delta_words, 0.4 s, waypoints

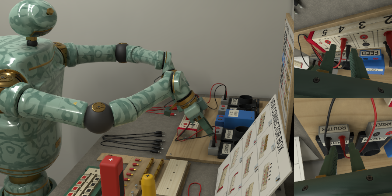R 196 543 1139, 57 82 -5, 8 1 100, 24. L 129 541 1349, 37 82 -44, 77 0 64, 28. Base. Camera 625, -1 34 94, 100 3 0

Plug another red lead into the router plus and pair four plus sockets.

R left 17 up 46 away 1 tipnear 16 ccw 18 open 4 L left 10 up 53 away 6 tipaway 9 cw 16 tipright 12 close 1 B500500499
